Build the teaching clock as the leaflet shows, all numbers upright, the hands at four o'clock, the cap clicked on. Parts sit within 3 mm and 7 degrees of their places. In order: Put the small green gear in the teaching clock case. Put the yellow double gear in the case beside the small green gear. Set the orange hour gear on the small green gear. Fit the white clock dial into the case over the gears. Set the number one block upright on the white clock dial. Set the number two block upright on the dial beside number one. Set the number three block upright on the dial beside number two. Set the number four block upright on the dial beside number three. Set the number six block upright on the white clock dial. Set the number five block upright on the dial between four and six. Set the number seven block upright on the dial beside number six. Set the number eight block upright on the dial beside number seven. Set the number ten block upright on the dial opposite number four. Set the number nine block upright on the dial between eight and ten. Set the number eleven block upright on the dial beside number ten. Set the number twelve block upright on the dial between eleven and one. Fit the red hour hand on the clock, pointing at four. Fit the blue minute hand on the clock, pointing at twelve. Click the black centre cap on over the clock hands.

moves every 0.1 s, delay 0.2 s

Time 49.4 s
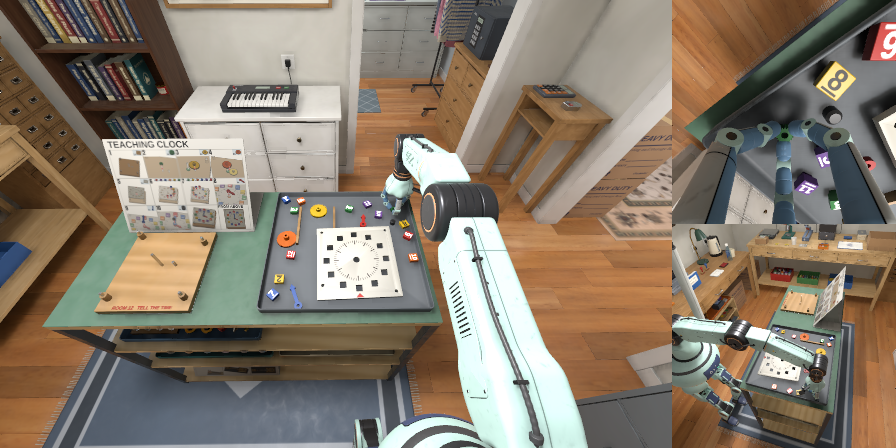C550 R551673411500600500411500455014t500487646i513507646m485508647e551586328 E500550

R489443493
R477448486
R463465478
R450481472
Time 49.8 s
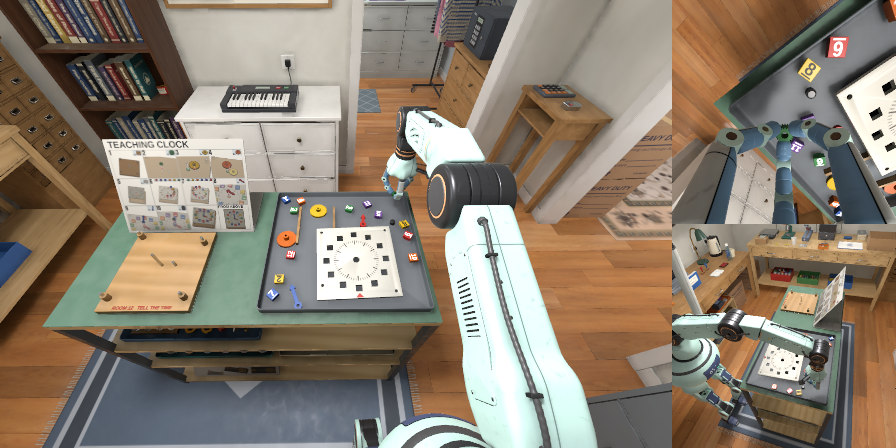C550 R547650410500600501411501455014t500487646i513507646m485508647e550573325 E500550

R446494469
R445499469
R444500468500501500500
R444500468
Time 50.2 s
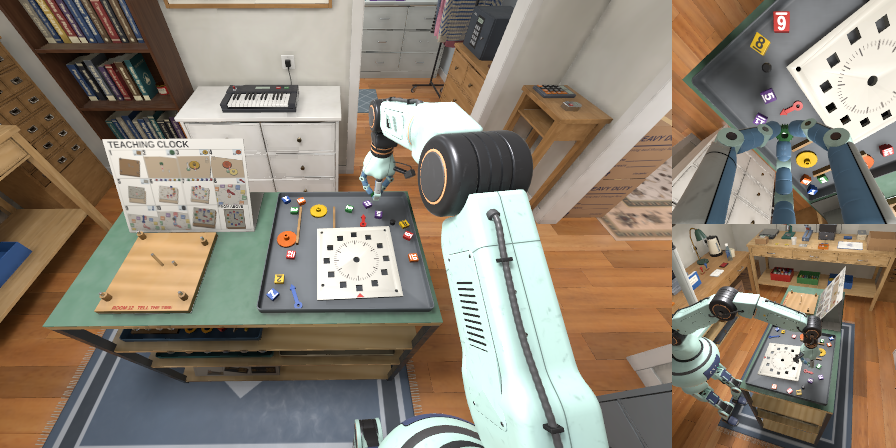C550 R526643397501600501411501455014t500487646i513507646m485508647e541555316 E500550

R445500469
R444501468
R443500468
R445500469
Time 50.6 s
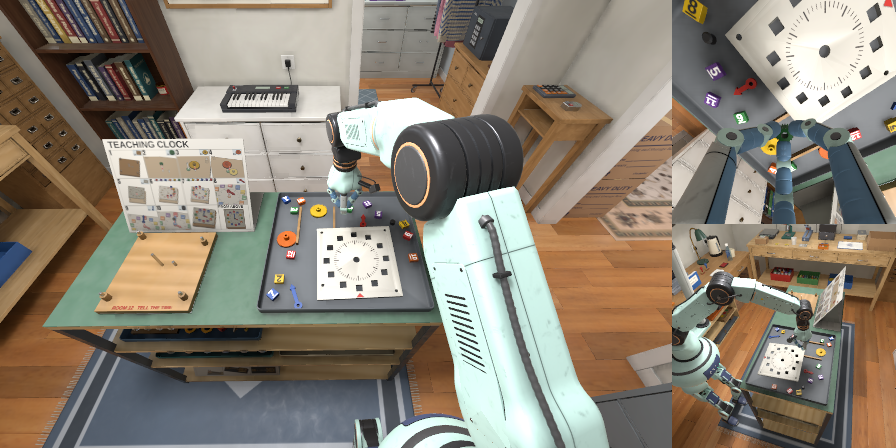C550 R501643383501600501410501456014t500487646i513507646m485508647e530546308 E500550

R443500468
R444500468500501501500
R445500469
R447501469
